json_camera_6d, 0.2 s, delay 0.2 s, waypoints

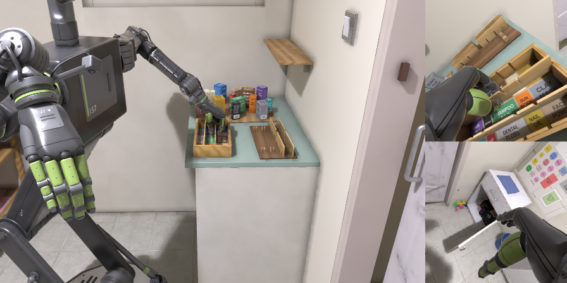R -220 76 589, -1 89 45, 59 36 -72, 96, tips 15 -12 123, 21 106 124, 4 106 125, -13 107 122, -28 104 102. L 11 -37 1540, -1 90 44, -100 -2 2, 0, tips 14 -40 124, 21 -55 125, 4 -55 125, -10 -40 66, -22 -39 60. Base. Camera 708, 0 -89 -45
{"right": {"position": [-0.220, 0.076, 0.589], "rotation": [0.808, -0.259, 0.529, 0.589, 0.364, -0.721], "gripper": 0.096, "thumb": [0.015, -0.012, 0.123], "index": [0.021, 0.106, 0.124], "middle": [0.004, 0.106, 0.125], "ring": [-0.013, 0.107, 0.122], "little": [-0.028, 0.104, 0.102]}, "left": {"position": [0.011, -0.037, 1.540], "rotation": [-0.025, 0.439, -0.898, -1.000, -0.016, 0.020], "gripper": 0.000, "thumb": [0.014, -0.040, 0.124], "index": [0.021, -0.055, 0.125], "middle": [0.004, -0.055, 0.125], "ring": [-0.010, -0.040, 0.066], "little": [-0.022, -0.039, 0.060]}, "base": [0.000, 0.000, 0.000]}

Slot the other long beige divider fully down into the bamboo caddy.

{"right": {"position": [-0.220, 0.075, 0.590], "rotation": [0.801, -0.262, 0.538, 0.598, 0.359, -0.716], "gripper": 0.096, "thumb": [0.015, -0.012, 0.123], "index": [0.021, 0.106, 0.124], "middle": [0.004, 0.106, 0.125], "ring": [-0.013, 0.107, 0.122], "little": [-0.028, 0.104, 0.102]}, "left": {"position": [0.011, -0.034, 1.543], "rotation": [-0.025, 0.440, -0.898, -1.000, -0.016, 0.020], "gripper": 0.001, "thumb": [0.014, -0.042, 0.123], "index": [0.021, -0.052, 0.124], "middle": [0.004, -0.053, 0.124], "ring": [-0.010, -0.041, 0.066], "little": [-0.021, -0.039, 0.060]}, "base": [0.000, -0.001, -0.001]}
